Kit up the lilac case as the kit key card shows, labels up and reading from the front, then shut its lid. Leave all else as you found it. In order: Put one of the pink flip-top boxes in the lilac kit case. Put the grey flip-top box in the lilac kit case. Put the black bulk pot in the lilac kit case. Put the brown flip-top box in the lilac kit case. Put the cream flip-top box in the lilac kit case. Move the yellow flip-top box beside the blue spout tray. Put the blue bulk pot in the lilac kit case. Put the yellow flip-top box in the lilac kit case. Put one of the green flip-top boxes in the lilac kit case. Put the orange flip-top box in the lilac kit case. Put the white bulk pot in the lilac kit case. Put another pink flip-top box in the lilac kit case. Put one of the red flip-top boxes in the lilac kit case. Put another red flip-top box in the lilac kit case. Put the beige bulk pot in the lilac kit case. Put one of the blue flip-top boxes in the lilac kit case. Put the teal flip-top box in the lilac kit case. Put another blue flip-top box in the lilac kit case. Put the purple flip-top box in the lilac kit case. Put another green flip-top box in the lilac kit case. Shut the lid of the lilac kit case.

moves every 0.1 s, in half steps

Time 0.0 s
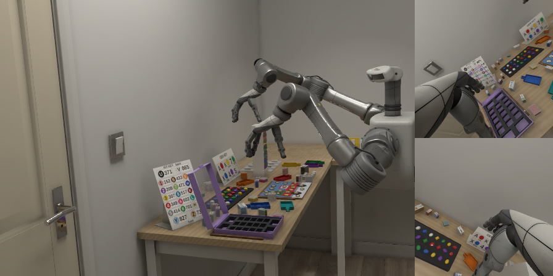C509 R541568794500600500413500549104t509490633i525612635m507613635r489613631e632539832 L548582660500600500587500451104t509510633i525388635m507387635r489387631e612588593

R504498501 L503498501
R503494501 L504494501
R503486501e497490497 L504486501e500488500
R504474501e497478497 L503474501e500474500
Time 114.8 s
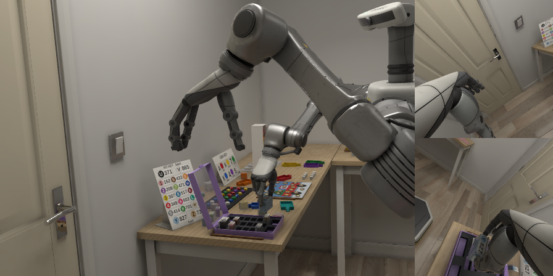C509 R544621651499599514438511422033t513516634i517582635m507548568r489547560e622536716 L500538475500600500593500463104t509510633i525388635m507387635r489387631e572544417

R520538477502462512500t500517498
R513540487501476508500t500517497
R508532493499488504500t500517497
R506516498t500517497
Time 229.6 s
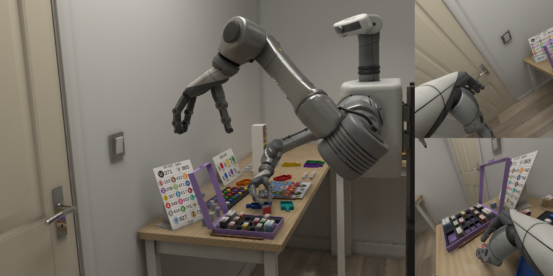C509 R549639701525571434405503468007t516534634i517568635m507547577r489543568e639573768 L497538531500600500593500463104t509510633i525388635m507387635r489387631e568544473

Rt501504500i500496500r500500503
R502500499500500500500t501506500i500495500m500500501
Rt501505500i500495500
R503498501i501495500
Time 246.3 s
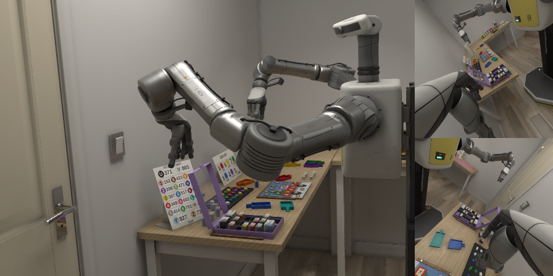C509 R552565753500600500456499410024t514523634i517579635m507547580r489543571e646524771 L479565572500600501470500405085t509510633i520388635m506430620r487427625e529548497

Lm501535457r501546444
Lm501512471r502517456
hold
Lm500501495r501500493
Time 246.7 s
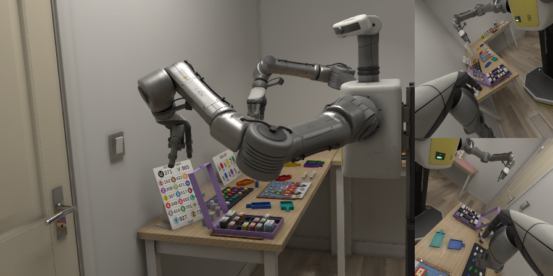C509 R552565753500600500456499410024t514523634i517579635m507547580r489543571e646524771 L479565572500600501470500405074t509510633i517388634m506453582r489457573e529548497

Lm500500498
hold
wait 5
L515490527498494501500t500497501i499504501
L529480558494486502500t501494501i500509502
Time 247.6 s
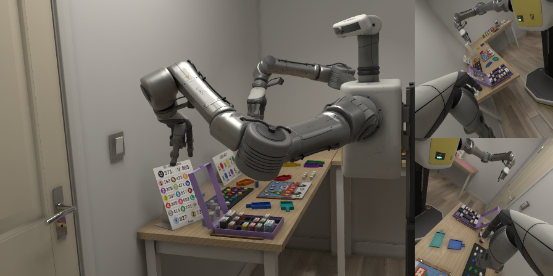C509 R552565753500600500456500410024t514523634i517579635m507547580r489543571e646524771 L480564575499600499473499404071t509509633i516390635m506453580r490457571e528547497

L543478587491478505500t502491501i500512501
L551484605491474505500t502490500i500512500
L555490617491472505500t502491500i500510500
L556494620493472504500t502491500i500510500
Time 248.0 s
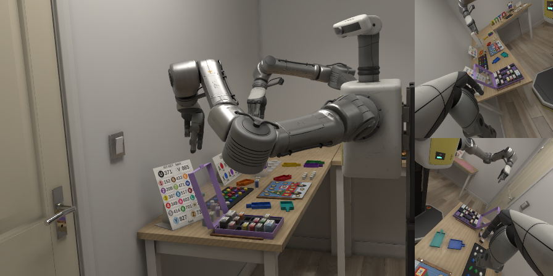C509 R552565753500600500456500410024t514523634i517579635m507547580r489543571e646524771 L491561598497600491492491401052t511497634i516405636m506453580r490457571e521545504

L555498623495470504500t502490500i500510500
L553502624495470504500t502490500i500511500
L551508622495470504500t502490500i500504500
L549512623497470503500t502492500i500505500
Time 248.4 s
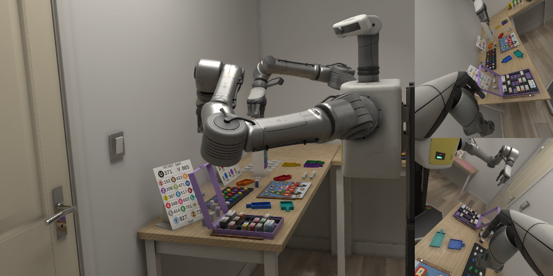C509 R552565753500600500456500410024t514523634i517579635m507547580r489543571e646524771 L500562620497599485511486402036t513486634i516415636m506453580r490457571e508545523

L547516624499470504500t500494499i500508499m500500499r500499499
L542520623499470504500t500503500i500501500m501500500r499500500
L538526622499472504500t500502500i499500500m501500500e468514639
L535532621500472506500t499500500i500500501m500500501r500500501e479520642
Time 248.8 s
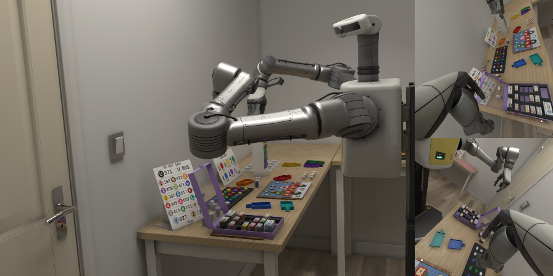C509 R552565754500600500456500410024t514523634i517579635m507547580r489543571e646524771 L508566647498598482532484407032t513484634i516418635m507453580r489457571e499545552

L531540620502470506500t501487499i501513498m499500498r500499498
L525546620502470508500t500499500i500499500m499500500r501500500
L517552616502470508500t500500501i500496500
L514560613503470510500t499504501r500500501
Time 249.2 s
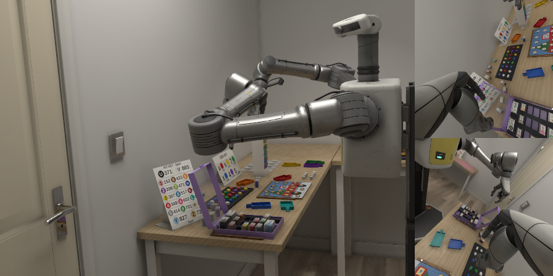C509 R552565754500600500456499410024t514523634i517579635m507547580r489543571e646524771 L514577676498598482555486418029t513481634i516419635m506453580r490457571e499549580

L506568609503472510500t500501500
L498576604504474511500
L488584597504474511500
L481590590504474511500
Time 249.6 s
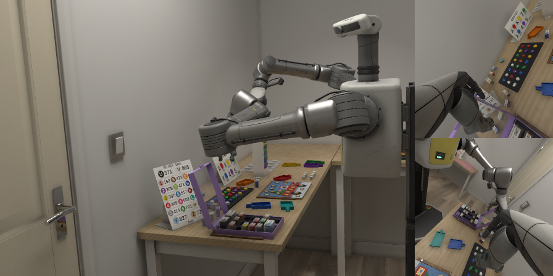C509 R552565754500600500456499410024t514523634i517579635m507547580r489543571e646524771 L512594698495598482571491430029t513481634i517417636m506453580r489456571e505556603

L476598580506478511500
L470604569504480511500e543542562
L462608557504482511500e543540555
L461608547504484511500
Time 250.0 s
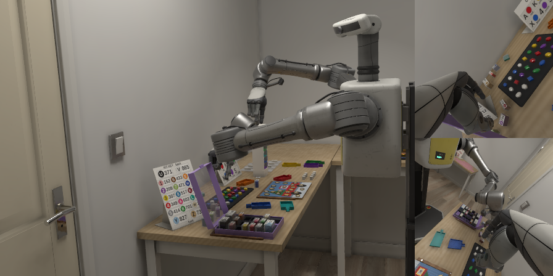C509 R552565754500600500456499410024t514523634i517579635m507547580r489543571e646524771 L507613712491598482580496440029t513481634i517417636m506453580r489456571e515564617

L464604533505488509500
L471592520504492507500
L480576509
L490558501501498502500
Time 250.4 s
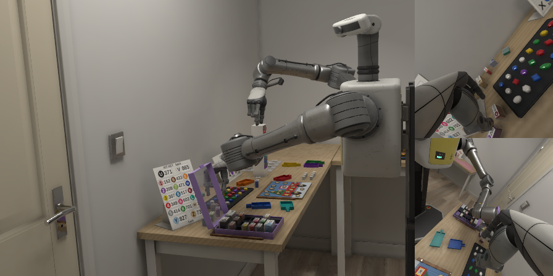C509 R552565754500600500456499410024t514523634i517579635m507547580r489543571e646524771 L500634718488598483584500445029t513481634i517417636m506453580r489456571e522574622

L497532497
L499510496
hold
R501498497501500502500
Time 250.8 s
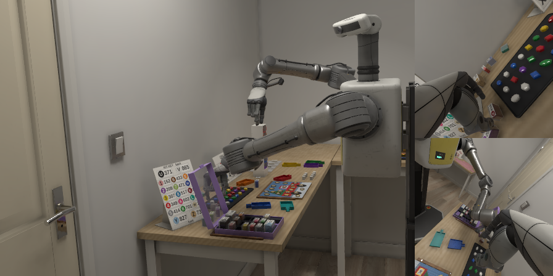C509 R552565754499600499456499410024t514523634i517579635m507547580r489543571e646524771 L500637718488598483584500445029t513481634i517417636m506453580r489456571e524576623

hold
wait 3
L501498496
hold
L501498496
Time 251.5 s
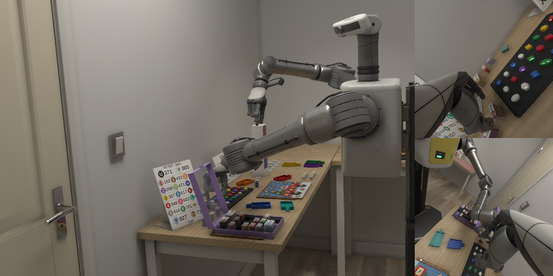C509 R552565754499600500456499410024t514523634i517579635m507547580r489543571e646524771 L500637718488598483584500445029t513481634i517417636m506453580r489456571e524576623

hold
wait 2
L501508496501498502500
L503520495501496502500e509506508
L503526497
